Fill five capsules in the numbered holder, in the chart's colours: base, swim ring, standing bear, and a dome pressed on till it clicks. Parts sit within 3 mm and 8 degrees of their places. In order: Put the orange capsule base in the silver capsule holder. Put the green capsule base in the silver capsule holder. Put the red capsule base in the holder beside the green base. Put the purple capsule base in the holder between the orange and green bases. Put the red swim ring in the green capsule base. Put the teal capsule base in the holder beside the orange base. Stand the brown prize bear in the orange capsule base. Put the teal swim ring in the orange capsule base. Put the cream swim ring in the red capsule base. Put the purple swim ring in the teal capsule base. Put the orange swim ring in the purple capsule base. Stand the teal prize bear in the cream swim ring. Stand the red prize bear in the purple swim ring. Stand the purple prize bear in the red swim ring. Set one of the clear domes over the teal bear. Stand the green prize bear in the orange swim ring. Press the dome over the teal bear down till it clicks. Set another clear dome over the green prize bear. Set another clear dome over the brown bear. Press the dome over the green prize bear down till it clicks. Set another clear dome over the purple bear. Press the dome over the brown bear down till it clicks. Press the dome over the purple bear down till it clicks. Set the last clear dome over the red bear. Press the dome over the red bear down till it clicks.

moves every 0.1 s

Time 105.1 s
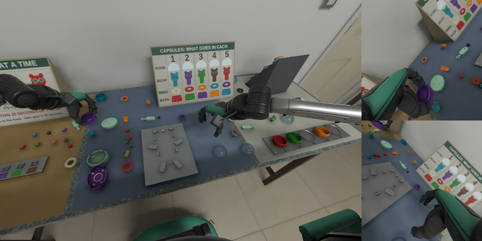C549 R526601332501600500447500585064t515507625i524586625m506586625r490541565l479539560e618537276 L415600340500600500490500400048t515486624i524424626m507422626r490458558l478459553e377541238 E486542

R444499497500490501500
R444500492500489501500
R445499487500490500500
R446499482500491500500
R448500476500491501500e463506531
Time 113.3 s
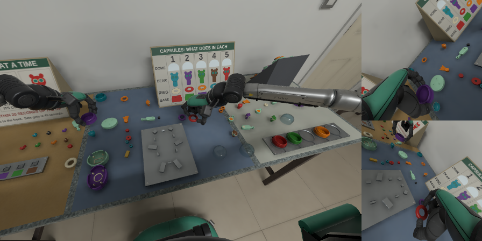C549 R515605344500600500424500565020t516522607i517570607m506544565r490541559l479540553e608539291 L415600340500600500490500400048t515486624i524424626m506423625r490458558l478459553e377541238 E486542

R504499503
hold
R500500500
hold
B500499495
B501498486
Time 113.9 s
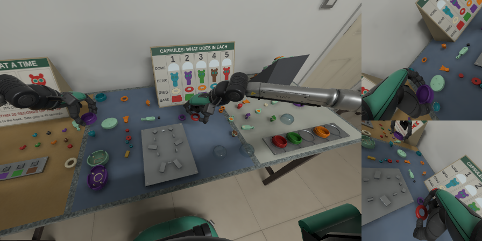C549 R517605345500600500424500565020t516522607i517570607m506544565r490541559l479540553e609539290 L415600340500600500490500400048t515486624i524424626m506423625r490458558l478459553e377541238 E486542

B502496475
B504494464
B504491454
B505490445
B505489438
